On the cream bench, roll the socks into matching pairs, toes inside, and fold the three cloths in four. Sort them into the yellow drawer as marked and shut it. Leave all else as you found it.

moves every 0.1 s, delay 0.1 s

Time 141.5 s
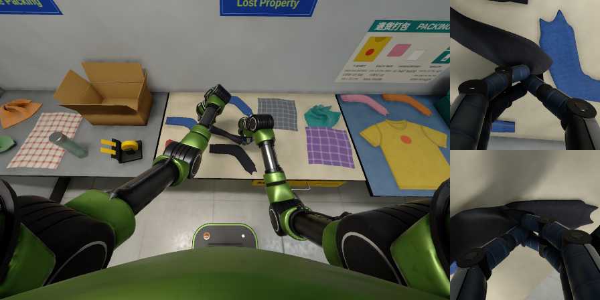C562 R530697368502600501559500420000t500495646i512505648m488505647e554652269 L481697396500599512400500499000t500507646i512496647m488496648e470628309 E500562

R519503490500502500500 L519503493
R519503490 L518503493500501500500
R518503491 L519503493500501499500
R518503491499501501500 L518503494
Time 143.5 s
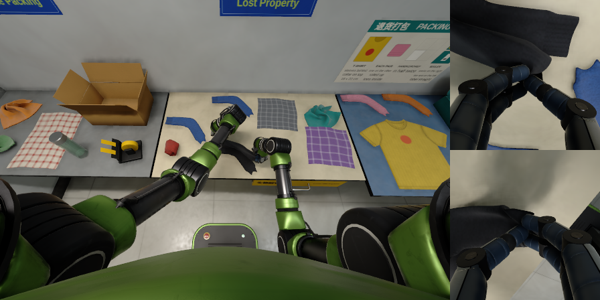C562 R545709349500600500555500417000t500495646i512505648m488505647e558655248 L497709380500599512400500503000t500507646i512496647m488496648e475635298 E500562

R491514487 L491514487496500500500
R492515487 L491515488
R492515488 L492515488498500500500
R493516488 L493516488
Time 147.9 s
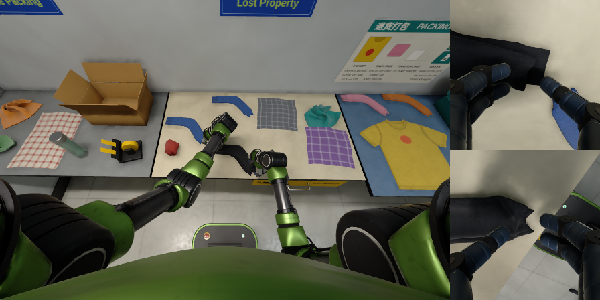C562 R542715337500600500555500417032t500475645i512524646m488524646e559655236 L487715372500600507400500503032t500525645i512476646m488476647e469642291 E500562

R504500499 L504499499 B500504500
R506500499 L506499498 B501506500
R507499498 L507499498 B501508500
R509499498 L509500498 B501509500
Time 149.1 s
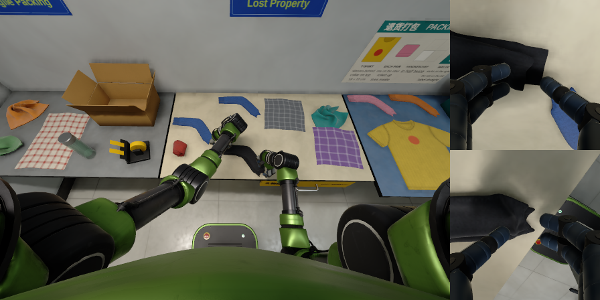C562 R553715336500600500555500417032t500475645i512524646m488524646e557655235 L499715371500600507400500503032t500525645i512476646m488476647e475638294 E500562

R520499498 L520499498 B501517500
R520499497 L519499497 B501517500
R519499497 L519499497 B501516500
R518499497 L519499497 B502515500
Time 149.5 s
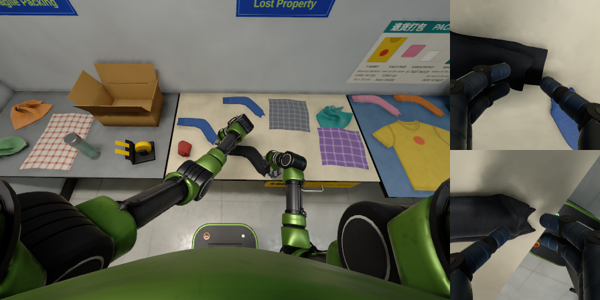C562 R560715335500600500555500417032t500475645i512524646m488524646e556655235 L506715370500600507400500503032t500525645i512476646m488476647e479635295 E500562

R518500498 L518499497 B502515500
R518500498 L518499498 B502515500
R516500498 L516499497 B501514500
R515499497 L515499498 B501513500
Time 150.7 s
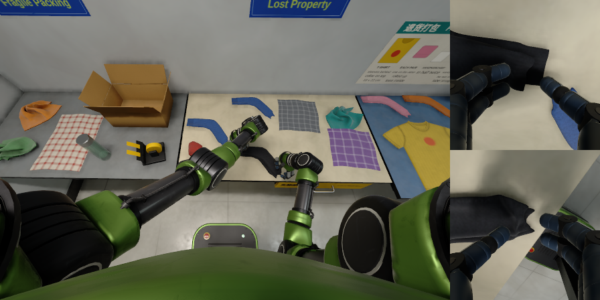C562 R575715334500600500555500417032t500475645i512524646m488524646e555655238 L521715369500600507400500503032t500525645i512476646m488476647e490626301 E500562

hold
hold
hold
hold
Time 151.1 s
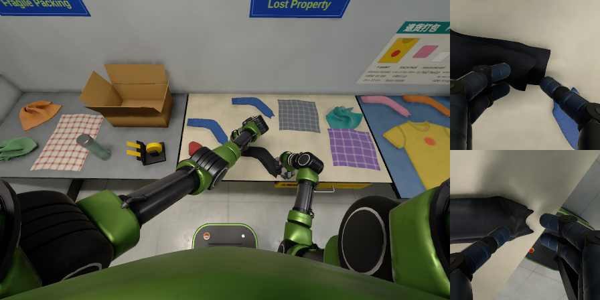C562 R575715334500600500555500417032t500475645i512524646m488524646e555655238 L521715369500600507400500504032t500525645i512476646m488476647e490625301 E500562

L499497497499498498500
L499495495498495495500
L499491492496491491500
L499489490495488488500
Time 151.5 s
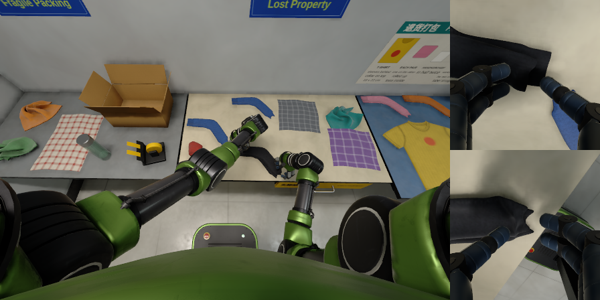C562 R575715334500600500555500417032t500475645i512524646m488524646e555655238 L521714368503600506400503500032t500525645i512476646m488476647e489627300 E500562

L499488489494486487500
L499488488493486486500
L500488488493486486500
L500488489493486486500
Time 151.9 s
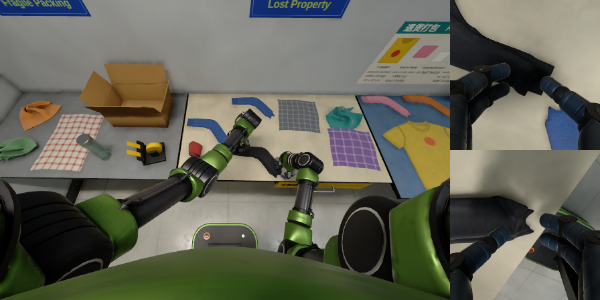C562 R575715334500600500555500417032t500475645i512524646m488524646e555655238 L522710364518598500403518483032t500525645i512476646m488476647e482633297 E500562

L500489488493486486500
L500490488493486486500
L500492487493486486500
L500493487493486486500
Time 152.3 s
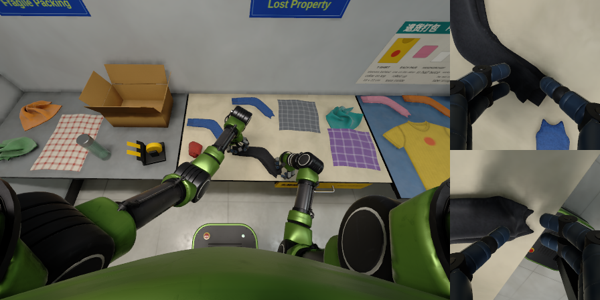C562 R575715334500600500555500417032t500475645i512524646m488524646e555655238 L523707360535594497412532464032t500525645i512476646m488476647e476637294 E500562

L501495486493486486500
L501497487493486485500
L501499487493486485500
L501499488494486486500
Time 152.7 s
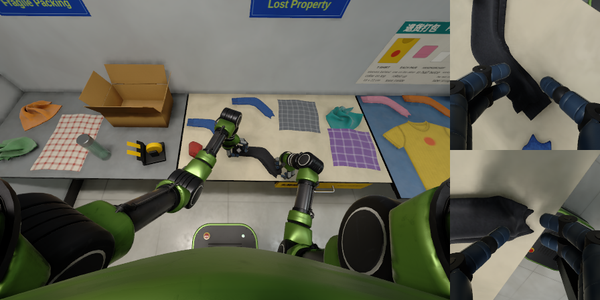C562 R575715334500600500555500417032t500475645i512524646m488524646e555655238 L524705356551586497426542447032t500525645i512476646m488476647e470642290 E500562

L501500487494486486500
L501502487494486486500
L501503486493486486500
L501503487493486486500
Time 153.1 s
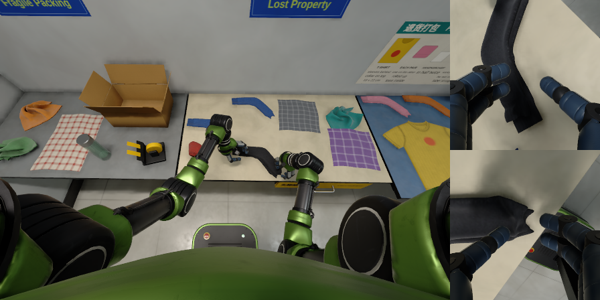C562 R575715334500600500555500417032t500475645i512524646m488524646e555655238 L525705352565576501444548432032t500525645i512476646m488476647e464646285 E500562

L502504486493486486500
L502505486494486486500
L502506486494486486500
L502506485494486485500
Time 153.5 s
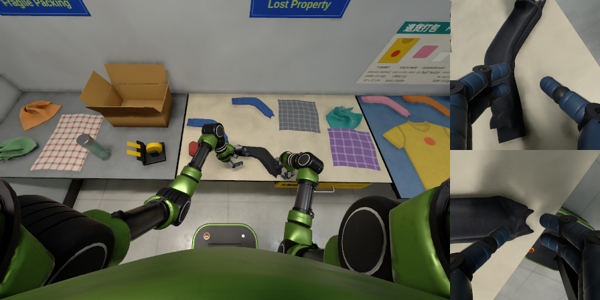C562 R575715334500600500555500417032t500475645i512524646m488524646e555655238 L526707347576565507465550420032t500525645i512476646m488476647e460649278 E500562

L502505485494486485500
L502506485493486486500
L503506485493486486500
L503506486493486486500
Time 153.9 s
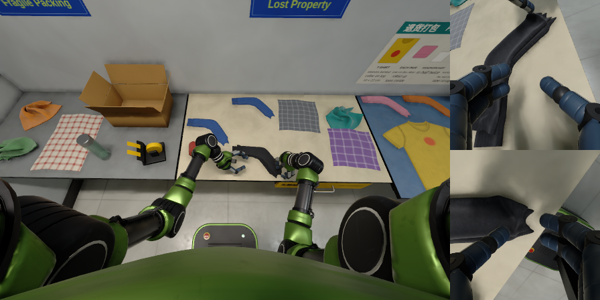C562 R575715334500600500555500417032t500475645i512524646m488524646e555655238 L527708343584552516488547412032t500525645i512476646m488476647e456652270 E500562

L503506485494486486500
L503506485494486486500
L503506485494485486500
L503506485494485486500
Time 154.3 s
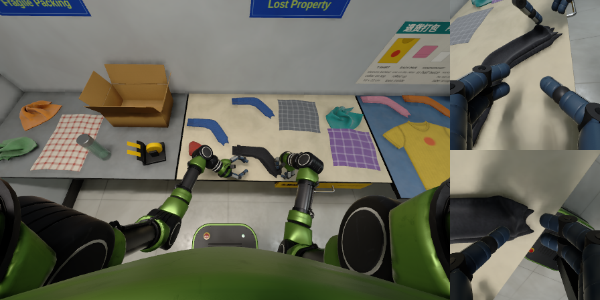C562 R575715334500600500555500417032t500475645i512524646m488524646e555655238 L529710338588539528511540409032t500525645i512476646m488476647e452654262 E500562

L503506485494486486500
L503505485494486486500
L503505485494486486500
L503506485494486486500
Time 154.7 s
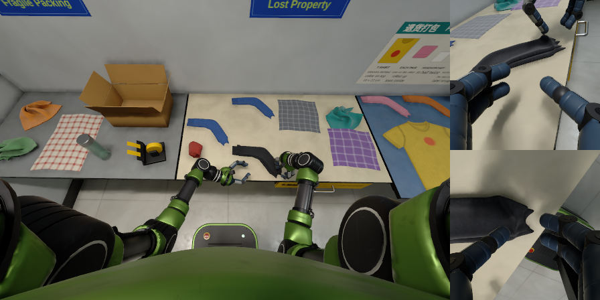C562 R575715334500600500555500417032t500475645i512524646m488524646e555655238 L530712334587527541533529410032t500525645i512476646m488476647e450655254 E500562

L503506485493486486500
L504506485493486485500
L504505485494486485500
L503506485494486486500
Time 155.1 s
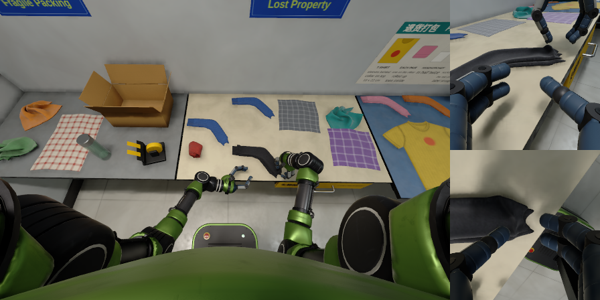C562 R575715334500600500555500417032t500475645i512524646m488524646e555655239 L531714329583516554552513416032t500525645i512476646m488476647e448655248 E500562

L502505487495488489500
L502504490496491492500
L501502494498495495500
hold
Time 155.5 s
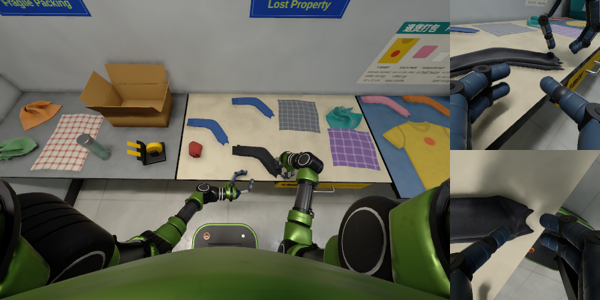C562 R575715334500600500555500417032t500475645i512524646m488524646e555655239 L532716326576509564564501423032t500525645i512476646m488476647e447655245 E500562

L500499499500499499500
hold
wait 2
R501499499 L501499499 B500501500
R503499499 L503500499 B500503500
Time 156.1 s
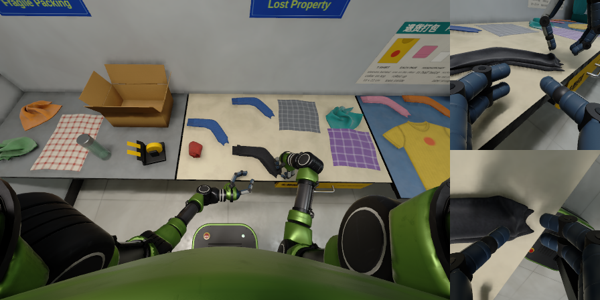C562 R575715334500600500555500417032t500475645i512524646m488524646e555655239 L532716325575509565565500424032t500525645i512476646m488476647e446655245 E500562

R506499498 L506500498 B501506500
R508499498 L508499498 B501508500
R510499498 L510499498 B501510500
R512499498 L512499498 B501511500
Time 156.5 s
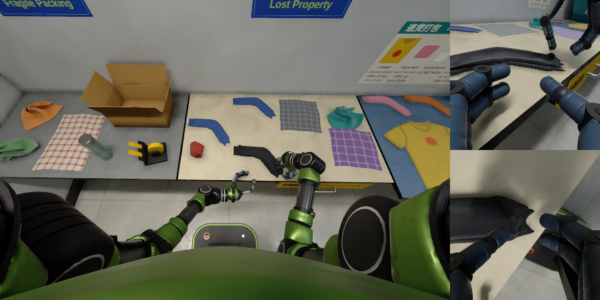C562 R578715334500600500555500417032t500475645i512524646m488524646e555655239 L535716325575509565565500424032t500525645i512476646m488476647e447655246 E500562

R514499497 L514500497 B501513500
R516499497 L516499497 B501514500
R517499497 L517499497 B502515500
R518499498 L518499497 B502515500
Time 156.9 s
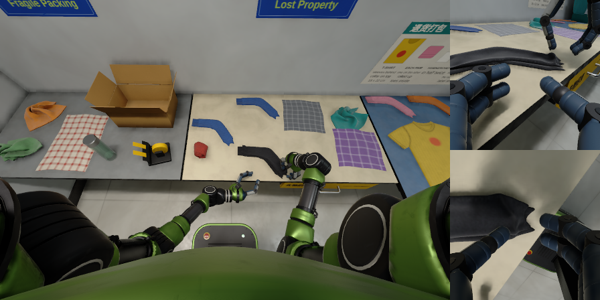C562 R583715333500600500555500417032t500475645i512524646m488524646e556655241 L540716324575509565566500424032t500525645i512476646m488476647e448655247 E500562

R519500498 L518500497 B502515500
R518500497 L518500497 B502515500
R518499497 L518499497 B501515500
R517499497 L517499497 B501515500
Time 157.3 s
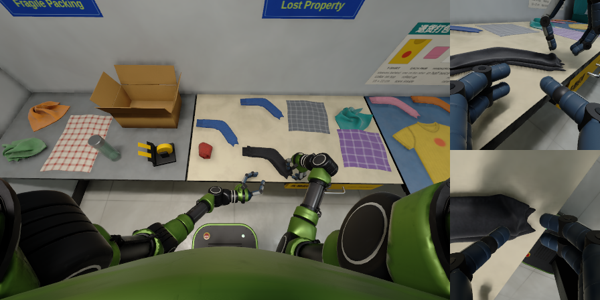C562 R590715333500600500555500417032t500475645i512524646m488524646e557655243 L547716324575508565566500424032t500525645i512476646m488476647e451655250 E500562

R516499497 L516499497 B501513500
R514499497 L514499498 B501512500
R513499498 L513500498 B501510500
R511500498 L510500498 B501508500
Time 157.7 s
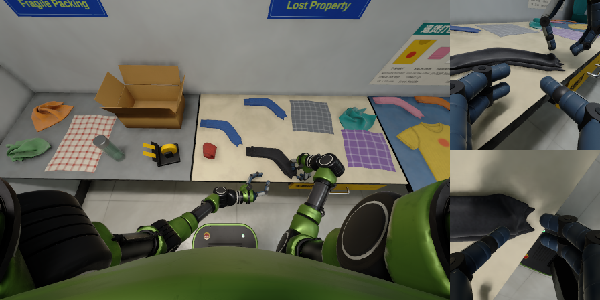C562 R596715332500600500555500417032t500475645i512524646m488524646e558655245 L552716323575508565565500424032t500525645i512476646m488476647e454655253 E500562

R508500499 L508499498 B501506500
R505500499 L506499498 B501504500
hold
R501499499
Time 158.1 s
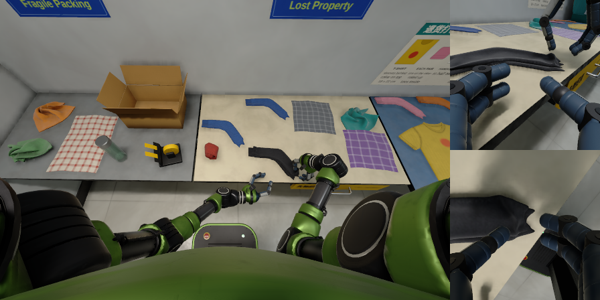C562 R598715332500600500555500417032t500475645i512524646m488524646e558655246 L555716323575508565565500424032t500525645i512476646m488476647e455655254 E500562

hold
hold
hold
R499499499
hold
